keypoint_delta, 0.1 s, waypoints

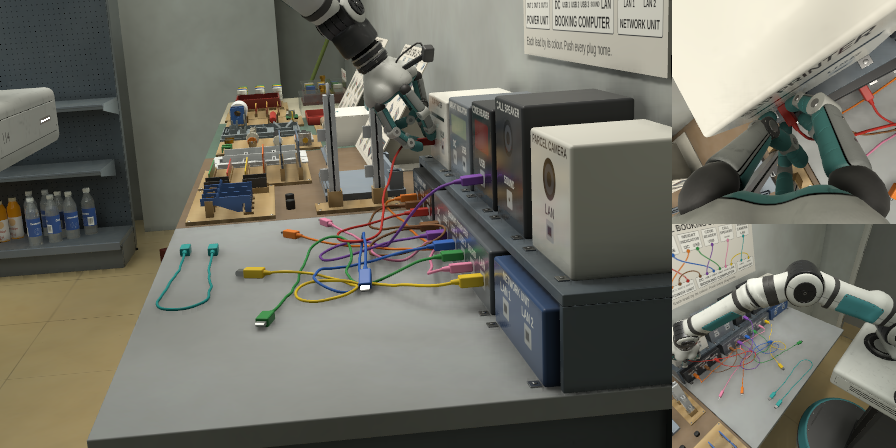R 141 230 1619, 54 84 4, -84 55 -6, 36, tips 0 28 99, 16 -6 147, 16 23 149, -11 19 147, -17 -5 147. Base. Camera 379, -2 23 97, 100 7 0

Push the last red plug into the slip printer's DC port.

R499500499506497500495503499t500500500i505497501m501500500r500510501l496498500 B500500500
